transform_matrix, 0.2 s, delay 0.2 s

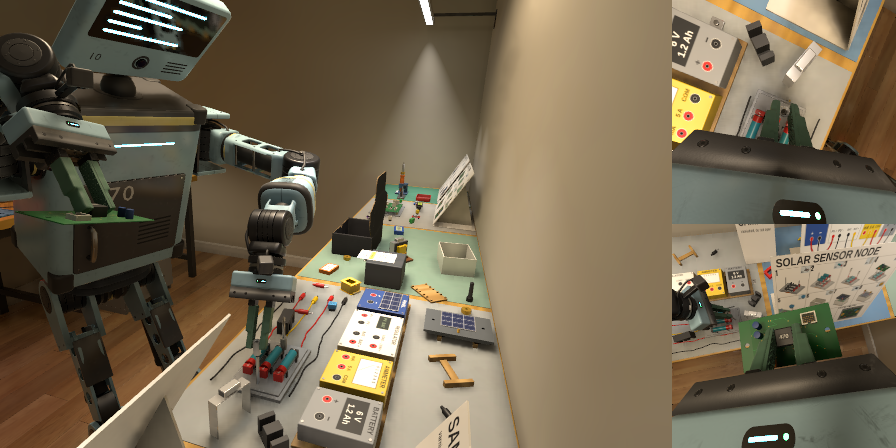R 470 -252 373, 62 0 -79, 28 -93 22, 23. L 563 -56 102, 22 -41 -89, -88 -47 0, 13. Base. Camera 997 -478 505, -53 80 -29, 83 56 5
right matrix: 0.737 0.278 0.616 0.470 0.355 -0.935 -0.002 -0.252 0.576 0.220 -0.788 0.373; gripper: 0.023
left matrix: 0.419 -0.881 0.219 0.563 -0.781 -0.473 -0.409 -0.056 0.464 0.001 -0.886 0.102; gripper: 0.013
base: 0.000 0.000 0.000

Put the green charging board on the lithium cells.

right matrix: 0.737 0.278 0.616 0.469 0.355 -0.935 -0.002 -0.252 0.576 0.220 -0.787 0.373; gripper: 0.000
left matrix: 0.419 -0.881 0.219 0.563 -0.781 -0.472 -0.408 -0.055 0.463 0.000 -0.886 0.095; gripper: 0.000
